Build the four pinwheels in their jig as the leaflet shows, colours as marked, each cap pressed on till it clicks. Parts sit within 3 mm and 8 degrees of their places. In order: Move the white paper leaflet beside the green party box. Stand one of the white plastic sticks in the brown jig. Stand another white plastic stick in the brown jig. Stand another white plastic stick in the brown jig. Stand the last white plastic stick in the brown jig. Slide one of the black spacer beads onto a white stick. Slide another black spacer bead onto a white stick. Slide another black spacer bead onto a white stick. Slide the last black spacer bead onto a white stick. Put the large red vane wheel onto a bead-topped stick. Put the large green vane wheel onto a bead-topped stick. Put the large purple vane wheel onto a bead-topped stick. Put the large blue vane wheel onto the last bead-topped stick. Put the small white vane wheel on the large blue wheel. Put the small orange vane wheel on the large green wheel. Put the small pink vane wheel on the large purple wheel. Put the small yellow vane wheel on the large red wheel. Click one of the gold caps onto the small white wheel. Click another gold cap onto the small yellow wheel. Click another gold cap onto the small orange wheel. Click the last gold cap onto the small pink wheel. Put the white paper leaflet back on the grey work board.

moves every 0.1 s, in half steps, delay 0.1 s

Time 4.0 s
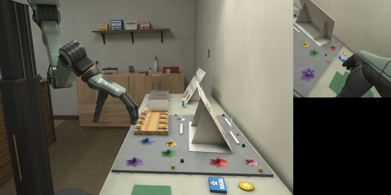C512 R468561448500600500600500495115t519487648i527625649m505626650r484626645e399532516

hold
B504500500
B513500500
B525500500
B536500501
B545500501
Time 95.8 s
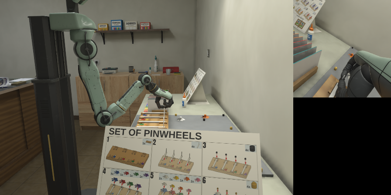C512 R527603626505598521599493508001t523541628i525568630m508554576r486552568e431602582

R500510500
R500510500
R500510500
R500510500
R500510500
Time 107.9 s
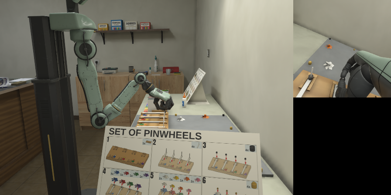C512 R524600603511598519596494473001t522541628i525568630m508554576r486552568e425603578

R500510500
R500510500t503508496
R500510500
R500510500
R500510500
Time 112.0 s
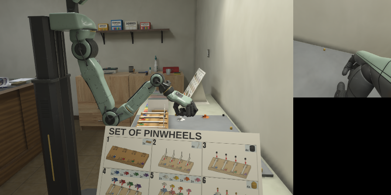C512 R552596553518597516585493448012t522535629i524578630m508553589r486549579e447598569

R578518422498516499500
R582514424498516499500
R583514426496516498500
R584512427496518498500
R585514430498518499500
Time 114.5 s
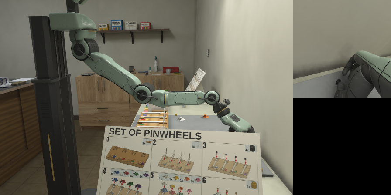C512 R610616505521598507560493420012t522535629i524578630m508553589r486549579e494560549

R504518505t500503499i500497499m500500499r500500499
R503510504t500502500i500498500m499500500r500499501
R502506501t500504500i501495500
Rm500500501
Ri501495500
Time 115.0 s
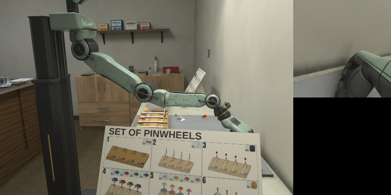C512 R611619506521598507560493420006t523538629i524574630m507553589r486548580e495558549

Rt500502500i500495500
Rt500502500i500495500
Rt499503500i500495500
Rt500501499i500499499m500500499r500501499
R500500500t500504497i501496497m500500497r500500497
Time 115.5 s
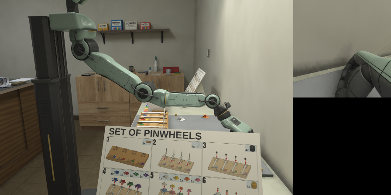C512 R611619506521598507560493420002t522540629i524569631m508553590r486548580e495558549

R500494500t501507496i502493496m500499496r500500496
R499484502m500500496
R494472506t501505498i501495498m500500496r500500496
R488468514t500503499i500497499m500500496
R475468525t500504499m500500496r500500497
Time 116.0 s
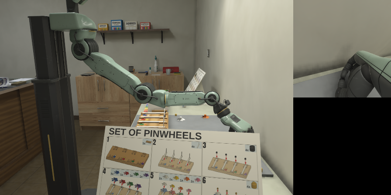C512 R610615507521598507560493420001t523541628i525568630m508553584r486548575e494559550

R463468535500498500500t500505499i500496498m500500496r500501497
R454470543t500506498i500494497m500500496r500501497
R449472550501498503500i501494497m500500496r500501497
R442474557t501507497i502493497r500501497
R434472564501498503500t501508496i502492496m500501498
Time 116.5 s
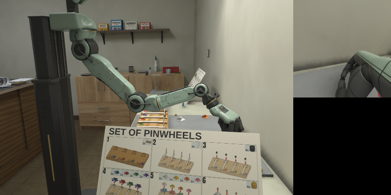C512 R598607518521598507561493421000t522541628i525568630m508552578r486549570e484573556

R430472567500498504500r500501498
R428472570t501509497i501491496m500501499r500502499
R426474571501498503500m500501499r500502499
R426474571501496503500
R424476570
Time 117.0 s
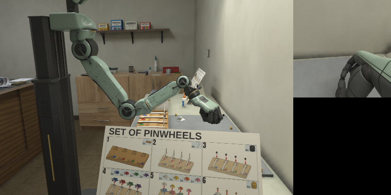C512 R578599537520598507562492422001t523541629i525568631m508554576r486552568e471586565

R423480568
R421484567503496504500
R419484566
R417486567501496503500
R414490563501494503500
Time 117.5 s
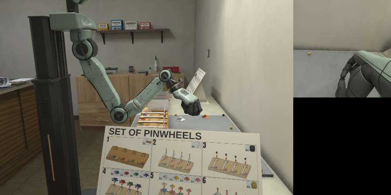C512 R557593555520598508564493424001t523541629i525568631m508554576r486552567e457594573

R413494560502494501500
R412496559502494501500
R412496557502494501500
R419496554502494501500
R433500546
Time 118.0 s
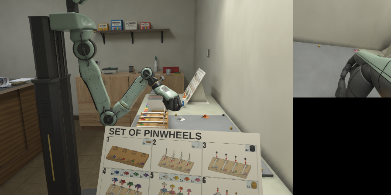C512 R533591572521597509568492427001t523541629i525568631m508554576r486552567e440600578

R446504537501496503500
R463506526
R479510514
R492510507t501507497i501492496
R498506504502498501500t501505498i501495497
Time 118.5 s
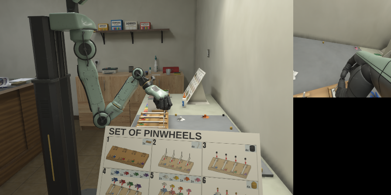C512 R522593579520598509570493429001t523541629i525568631m508554576r486552567e429603579

Rt500504498i500496497
Rm500500501
hold
R500502500i501495498r500499501
R500504500
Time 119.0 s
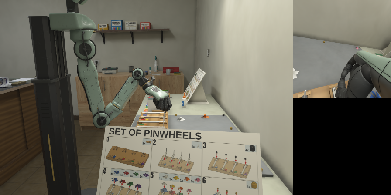C512 R522593580520598510570493429001t523541629i524568630m508554576r486552567e428603578

R500506500
R500508500
R500510500
R500510500
R500510500
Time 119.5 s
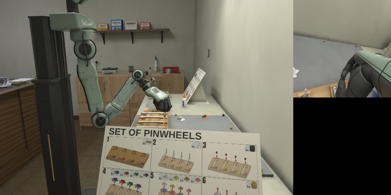C512 R522595580519598510570493429001t523541629i525568631m508554577r486551568e427603578

R500510500
R500510500
R500510500
R500510500
R500510500
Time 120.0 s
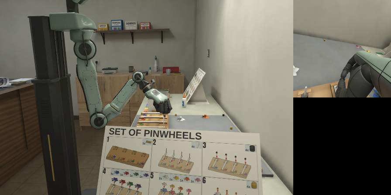C512 R522598580519598510570493429001t523541629i525568631m508554577r486551568e425603577

R500510500
R500510500
R500510500
R500510500
R500510500
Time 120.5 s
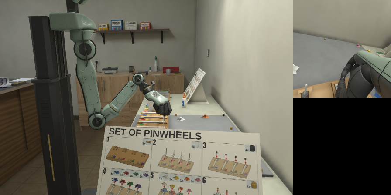C512 R522601580519598510570493429001t523541629i525568631m508554577r486551568e422603577

R500510500
R500510500
R500510500
R500510500
R500510500
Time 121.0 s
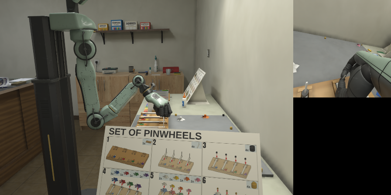C512 R522604580520598510570493429001t523541629i525568631m508554577r486551568e420604576

R500510500
R500510500
R500510500
R500510500
R500510500
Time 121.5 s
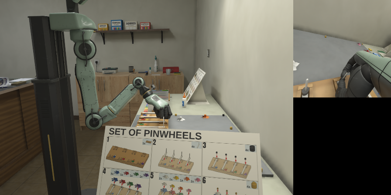C512 R522607580519598510570493429001t523541629i525568631m508554577r486551568e418604576

R500510500
R500510500
R500510500
R500508500
hold
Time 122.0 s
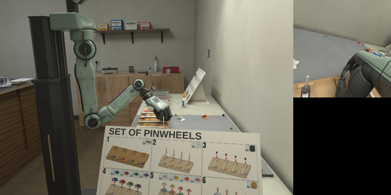C512 R522610580519598510570494429001t523541629i525568631m508554577r486551568e416604576

hold
hold
Rt500502499i500498499
Rt501500500i500499500
Rt500499500i500501500
hold
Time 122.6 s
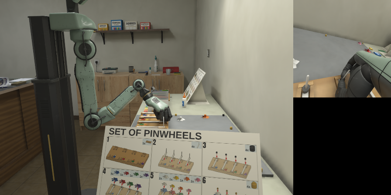C512 R522610580519598510570493429002t523540629i524569631m508554577r486551568e416604575

Rt500499500i500501500
R500498500t500499500i500501500
R500492500t500494501i499506500m500500501
R498484499t500493499i499509499m500499506r500498505
R491470495500502500500t500495499i499507499m500498509r500499506
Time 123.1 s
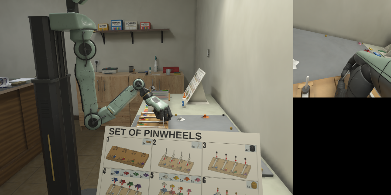C512 R522608580520598510570493429008t523536629i524573631m508554577r486551568e417604576

R485456490t500499500m500498509r500499507
R482452486501504498500t500502500m500500507r500499506
R482454486504504497500r500499505
R495462493504504497500
R512468504m500500501r500500502
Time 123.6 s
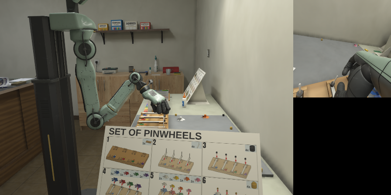C512 R518597577522597511568493427012t523534629i523578630m508553588r487549578e420604576

R531474519501502498500
R550478529504504497500m500500501
R568480539505502496500
R580482545505502496500
R589488545505502496500
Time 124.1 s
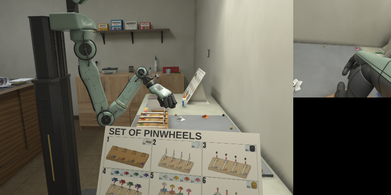C512 R531590584525596513566493425011t523535628i523578630m508553589r486549580e434602580

R595492544503502495500
R595496542504502493500
R594500541506502494500
R595500539506502494500
R596500540504502493500
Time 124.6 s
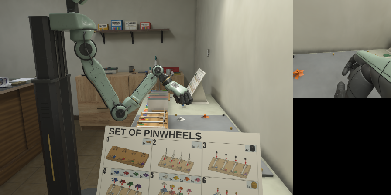C512 R557589596528594516564494423011t523535628i523578630m508553589r486549580e454595587

R598502541504502493500
R595502542504502493500
R595500542504502493500
R596500540504502493500
R596502540504502493500
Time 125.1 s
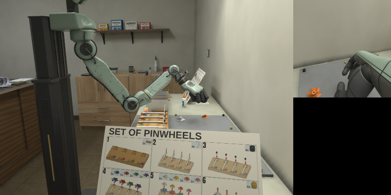C512 R584589607533593518562494422011t523535628i523578630m508553590r486549580e471584594

R594502541504502493500
R590502539504500493500
R587502537504500493500
R580502534504502493500
R573500530504502493500
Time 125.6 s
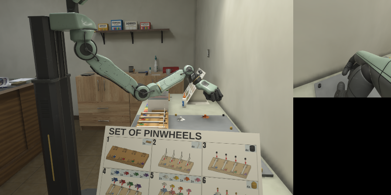C512 R609590618537591521561493421011t523535628i523578630m508553590r486549580e487568600

R557500524
R541500517502502496500
R527502510
R516502504502500496500
R506500501
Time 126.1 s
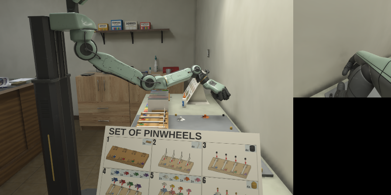C512 R622590623539589522559493420011t523535628i523578630m508553590r486549580e497553604

hold
R500500500
hold
hold
R501506498e500506500
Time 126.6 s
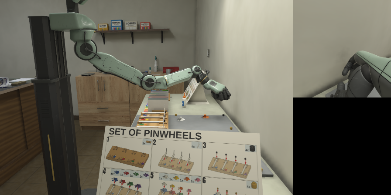C512 R622590624540589522560493420011t523535628i523578630m508553590r486549580e497553604

R500520500e500520500
R500538500e500534500
R500550500e500542500
R500550500e500542500
R500544500e500540500
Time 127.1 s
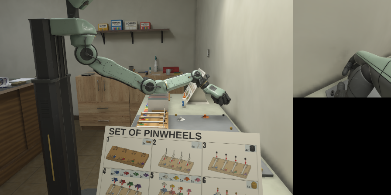C512 R622599623540589522560493420011t523535628i523578630m508553590r486549580e497560604

R500538500e500540500
R500538500e500540500
R500534500e500540500
R500524500e502536501
hold
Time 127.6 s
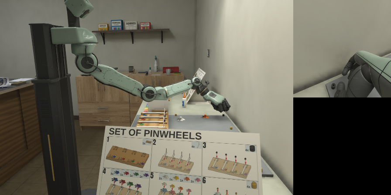C512 R622609624540589522560493420011t523535628i523578630m508553590r486549580e497571604

hold
hold
R498502499
hold
R500502500
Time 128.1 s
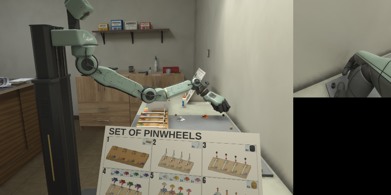C512 R622610623540589522560493420011t523535628i523578630m508553590r486549580e497573604

R504506502
R506514506
R508522511
R511526513
R512526511
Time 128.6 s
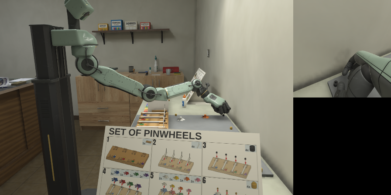C512 R624613625540589522560493420011t523535628i523578630m508553590r486549580e498571605

R510524510
R509518509
R508512506t499502500i500498500
R504508505t500501500i500499500
R503506504t500499500i500500501
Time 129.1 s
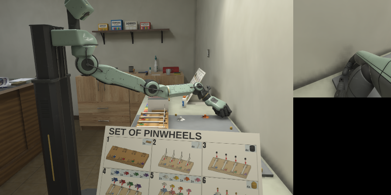C512 R626619627540589522560493420010t522536628i523577630m508553590r486549580e502563607

Rt500502500i500497500
R500502500t500504500i501495500
R500502500
Ri501495500
Ri500495500
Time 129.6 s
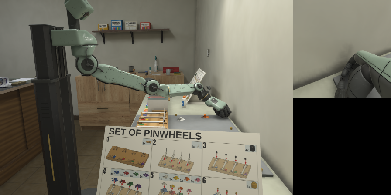C512 R627619628540589522560493420005t523539628i524573630m508553590r486549580e502561608

Rt499502500i500495500
Ri500495500
Rt500500499i500499499
R501500498t500504498i501496497m500500497r500500497
R500490500t500506497i501494496m500499496r500500496e501488498
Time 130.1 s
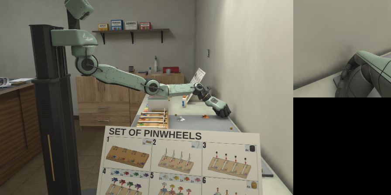C512 R627619628540589522560493420002t523539628i524569631m508553589r486549580e502561608

R500472500t500504498i501496498e501472498
R500456500t500503499i500497499m500500496r500500497e501460498
R498448499m500500496r500500497e499460497
R500446500m500500496r500500497e498460499
R500454500m500500496r500501497e501460498
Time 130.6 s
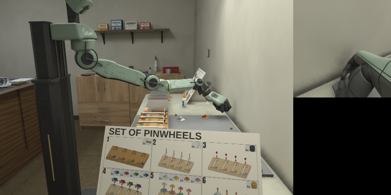C512 R627609628540589522560493420001t522540628i525568630m508552583r487549574e502554607

R500460500t501504499i501496499m500500496r500501497e501460498
R500462500e501458498
R500472500m500501497r500501497e503454499
R500488500e503470499
hold
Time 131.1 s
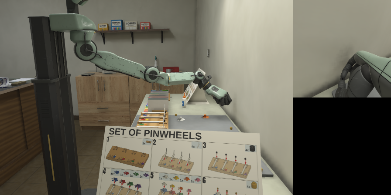C512 R627599628540589522560493420001t523540628i525568631m508553578r486550570e502542607

hold
hold
hold
R496496498
R495498497
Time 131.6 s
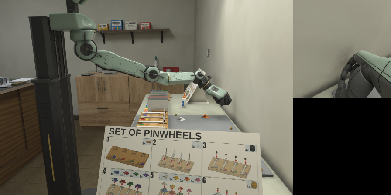C512 R627600628540589522560493420001t523540628i525568631m508553577r486551569e503541608

R489500494
R485498490
R475498482502502501500r500501499
R465496477502504501500t501506498i501494497
R456496472500506500500m500501499
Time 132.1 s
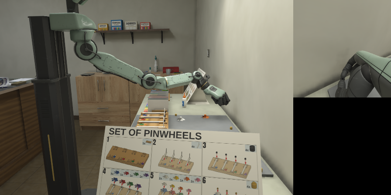C512 R622599625540589522559494419001t523540628i525568631m508553577r486551568e498551605

R452496467499506502500t501507497i501493496
R445496464499506502500t501508497i501492496
R436494459500506500500
R430494453500508500500
R424492448499508502500
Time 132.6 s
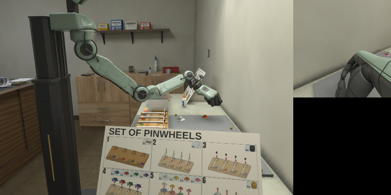C512 R607597615542589520554494416001t523541628i524568631m508554576r486551568e486570600

R418492445499510502500
R415492443499510502500
R411492441499510502500
R410492440499510502500
R411494441499510502500
